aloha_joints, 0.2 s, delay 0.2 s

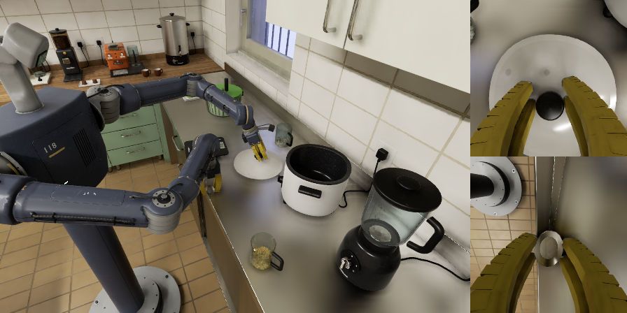R joints 74 -17 -93 79 -140 108 117, 434 266 7, 0 0 -100, 82 57 0, 35. L joints 72 69 -81 102 86 -81 -102, 614 513 58, 38 12 -91, 30 -95 0, 39. Camera 759 -474 802, -22 76 -61, 96 28 0
[1.249, 1.210, -1.413, 1.782, 1.495, -1.422, -1.777, 0.36, 1.294, -0.292, -1.616, 1.378, -2.444, 1.886, 2.036, 0.32]

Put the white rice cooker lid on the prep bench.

[1.250, 1.212, -1.412, 1.786, 1.496, -1.425, -1.775, 0.57, 1.346, -0.283, -1.585, 1.394, -2.410, 1.927, 2.034, 0.27]
